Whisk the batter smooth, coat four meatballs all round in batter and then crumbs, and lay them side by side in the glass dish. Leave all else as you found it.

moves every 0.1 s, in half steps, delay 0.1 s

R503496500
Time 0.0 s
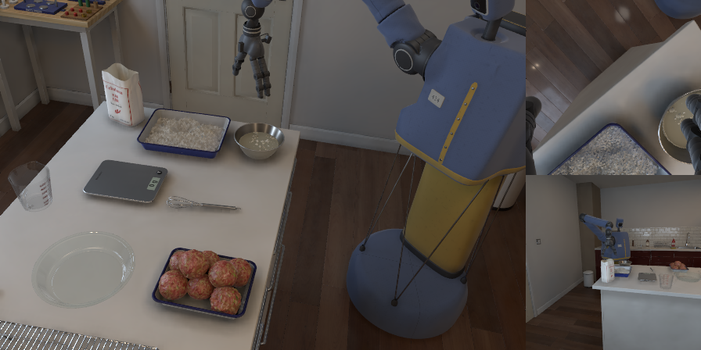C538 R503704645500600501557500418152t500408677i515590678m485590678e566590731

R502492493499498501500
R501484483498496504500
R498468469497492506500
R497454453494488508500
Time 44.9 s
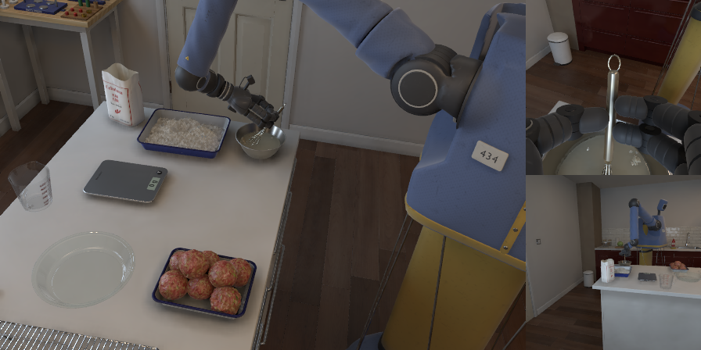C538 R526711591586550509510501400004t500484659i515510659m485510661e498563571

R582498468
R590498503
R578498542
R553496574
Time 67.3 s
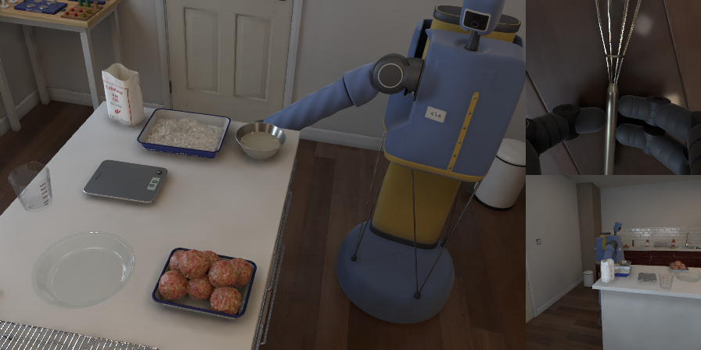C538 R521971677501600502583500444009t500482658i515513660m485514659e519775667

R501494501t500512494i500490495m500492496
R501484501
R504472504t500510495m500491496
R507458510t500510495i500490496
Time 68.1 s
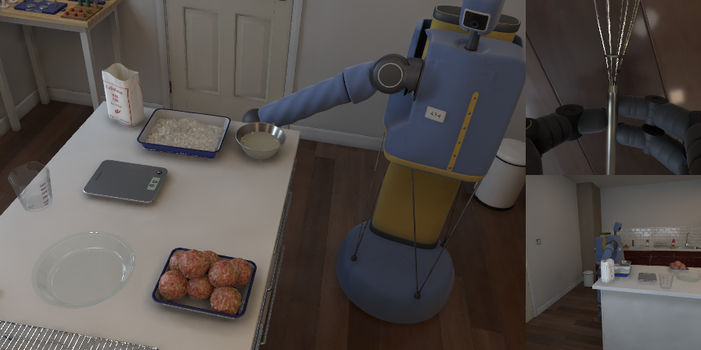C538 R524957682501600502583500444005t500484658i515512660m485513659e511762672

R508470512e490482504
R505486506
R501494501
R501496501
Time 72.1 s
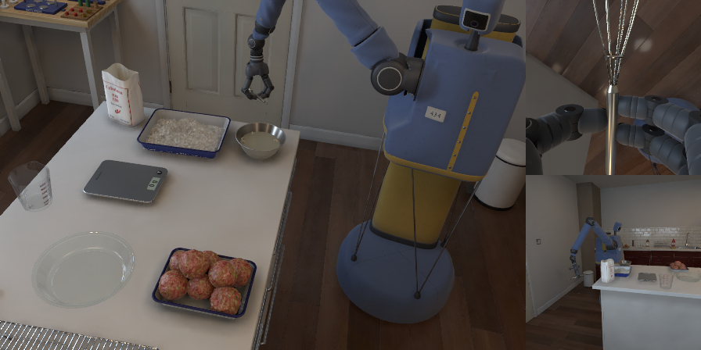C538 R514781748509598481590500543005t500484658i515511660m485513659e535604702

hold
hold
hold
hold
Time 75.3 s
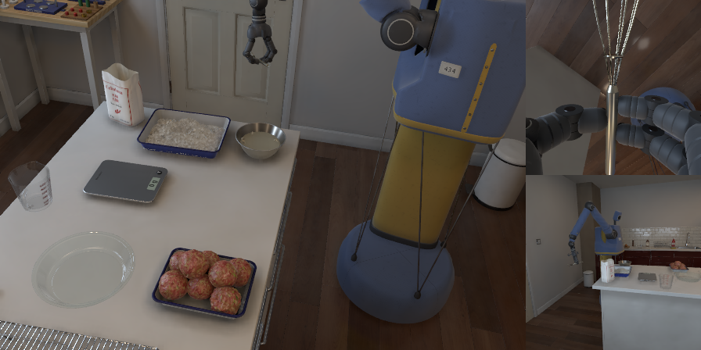C538 R515735748509598481590500543006t500484658i515511660m485513659e536558702

R501458499e493470507
R501454499e494468505
R501454499e494468505
R503456497e493470507
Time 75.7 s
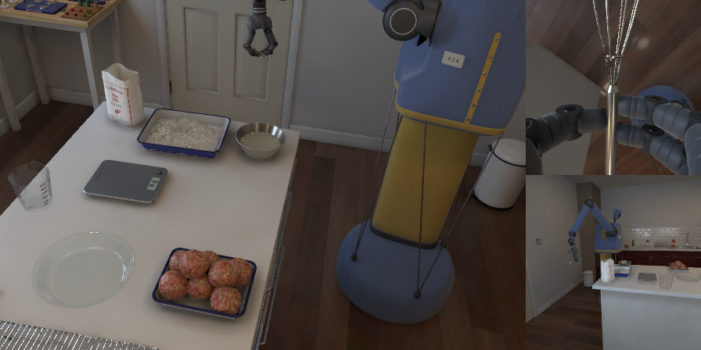C538 R514726748509598481590500543006t500484658i515511660m485513659e536549702

R503454497e493468507
R501454499e494466505
R501454499e494468505
R501456499e494470505
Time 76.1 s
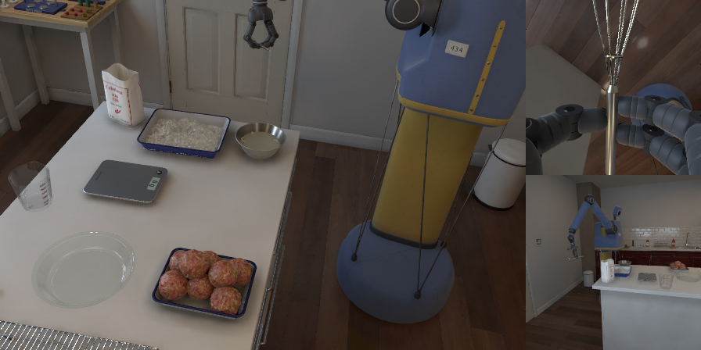C538 R515717748509598481590500543006t500484658i515511660m485513659e536539702

R501458499e493472507
R501464499e490476510
R501472499e488482511
R501482499e490494510
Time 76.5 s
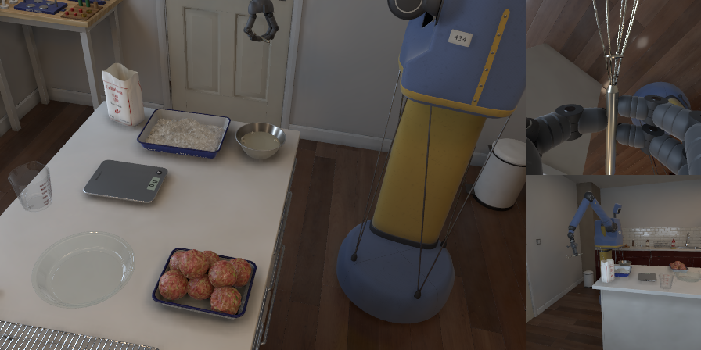C538 R515709748509598481590500543006t500484658i515511660m485513659e536532702

hold
hold
hold
hold
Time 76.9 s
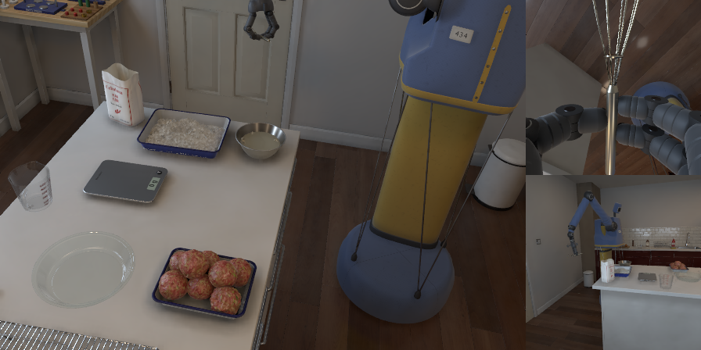C538 R514709748509598481590500543006t500484658i515511660m485513659e536531703

hold
hold
B503501499
B508502498
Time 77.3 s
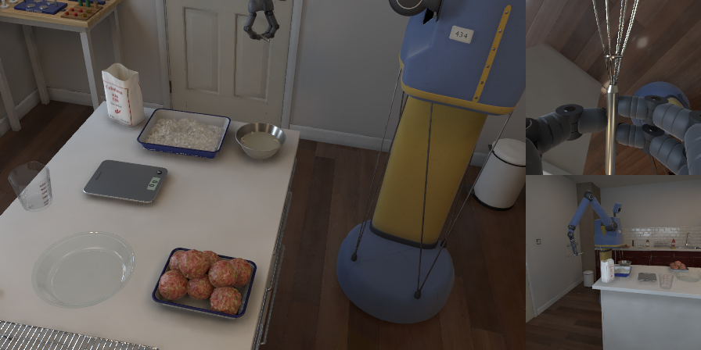C538 R515709748509598481590500543006t500484658i515511660m485513659e536531702

B514504497
B520507496
B527509495
B533510494
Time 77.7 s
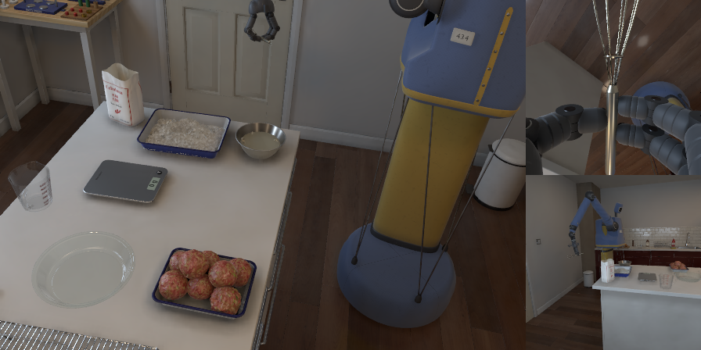C538 R515709741508598481591500542006t500484658i515511660m485513659e536531695

B538511493
B543513491
B549514490
R503496497 B553516490
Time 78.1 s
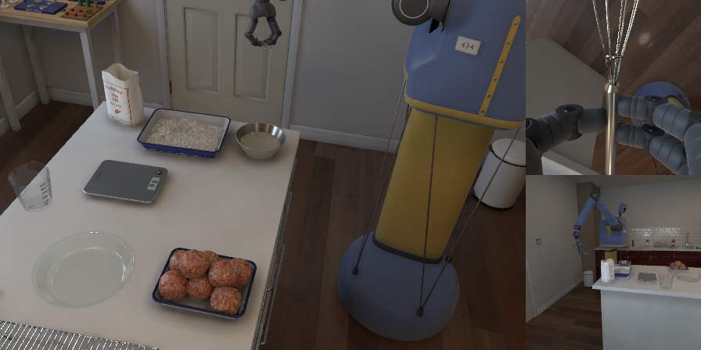C538 R516709727508598481592500539006t500484658i515511660m485513659e536531680

B557517489
B561518488
B564519487
B566520487
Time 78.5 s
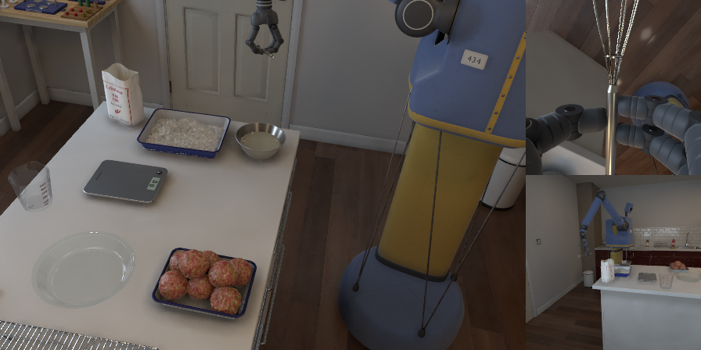C538 R518709706507598481593500536006t500484658i515511660m485513659e535531659

B568520487
B570521487
B571521486
B571521486
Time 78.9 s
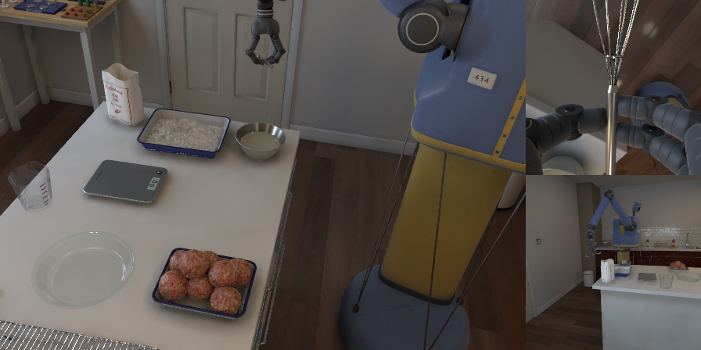C538 R518709682506598480595500532006t500484658i515511660m485513659e533531634

B571521486
Rm500490494 B570521486
B569520487
B567520487
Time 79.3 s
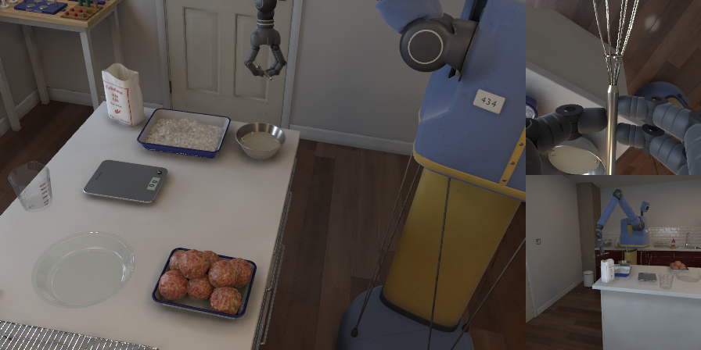C538 R517709658506598480596500528005t500484658i515511660m485512659e531531609

B564519487
B561518488
B557517489
B553516490
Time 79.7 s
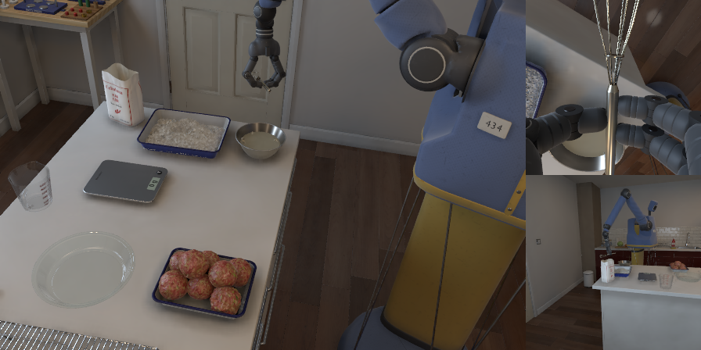C538 R515708636505598480597500525005t500484658i515511660m485512659e527531588

B549515491
B544513491
B539511492
B533510494
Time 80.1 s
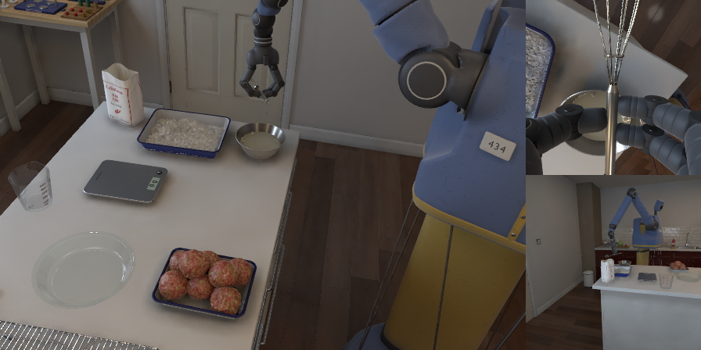C538 R514708621504598480597500522005t500484658i515511660m485512659e524531572

B527509495
B521506496
B515504497
B508503498
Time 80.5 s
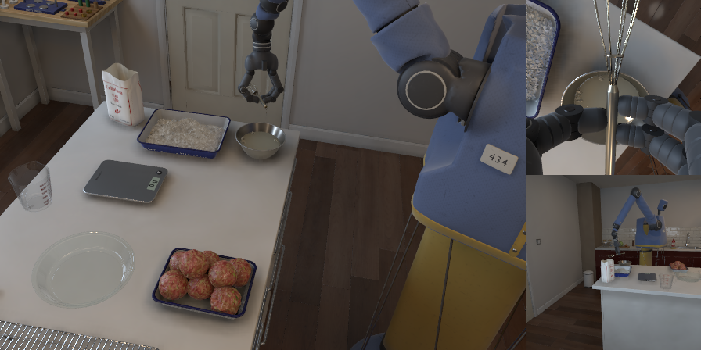C538 R513708613504598480598500521005t500484658i515511660m485512659e523531564

hold
hold
hold
hold
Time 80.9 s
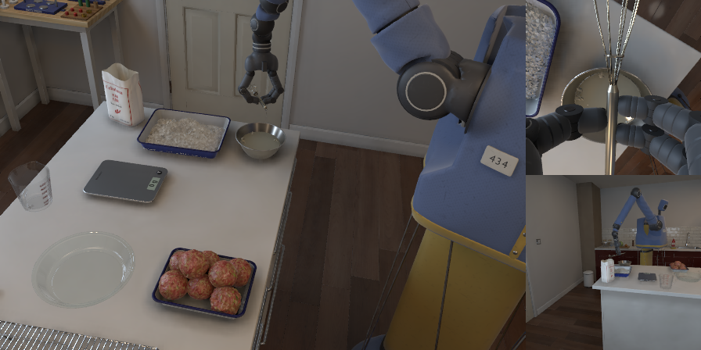C538 R513709613504598480598500521005t500484658i515511660m485512659e523531564

hold
R505492476489500497500
R509486456473500495500
R514482438456500491500
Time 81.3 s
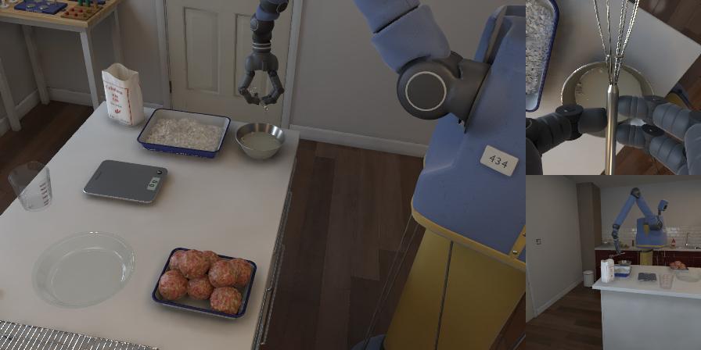C538 R514707608506596471598500521005t500484658i515511660m485512659e525531566

R517480427445500488500e534540575
R517482433448500488500e533550579
R515488443455500490500
R512490448458500490500
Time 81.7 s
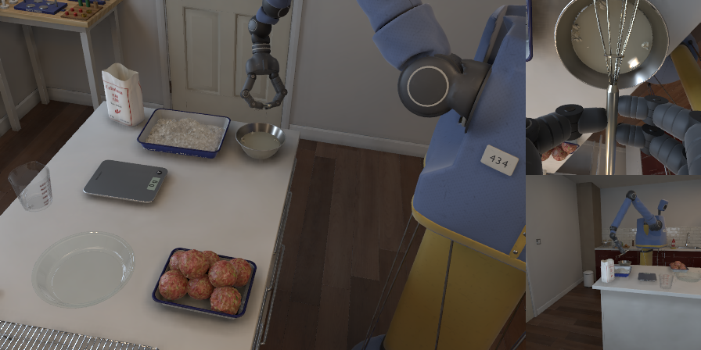C538 R517704594513579440598500521005t500484658i515511660m485512659e533538580

R509500456462500492500
R508510465466500493500
R507522469470500495500
R505538473473500495500
